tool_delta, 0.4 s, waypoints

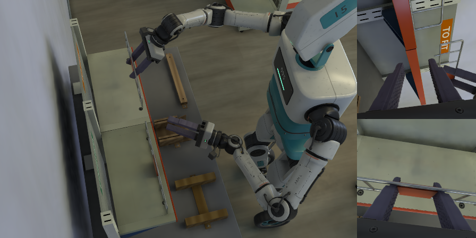R -156 1220 978, -60 78 -15, -25 0 97, 60. L -2 1325 791, -95 -8 31, 9 -100 2, 46. Base. Camera 2341, 2 85 52, 100 -2 0

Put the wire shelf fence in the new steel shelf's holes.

R488498520500501500490 L500500500500500500500 B499500500
